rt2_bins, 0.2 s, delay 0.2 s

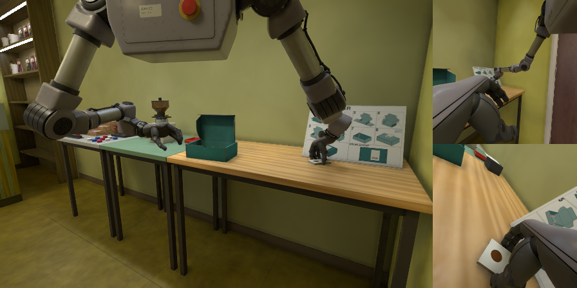R 513 -507 794, 1 0 -100, 94 35 0, 55, tips 15 8 124, 24 81 125, 5 75 125, -13 75 122, -34 76 109. L 214 120 933, -47 -64 -61, -48 76 -44, 48, tips 15 -16 124, 23 -79 125, 5 -78 125, -14 -79 122, -35 -79 109. Base. Camera -594 -183 1110, 97 15 -21, 15 -99 -2

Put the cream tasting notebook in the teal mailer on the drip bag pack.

0 128 128 128 128 128 128 118 128 128 128 128 127 128 128 128 128 128 128 128 128 125 128 128 128 128 128 128 128 127 128 128 128 128 128 128 128 128 128 128 128 128 128 128 128 128 128 128
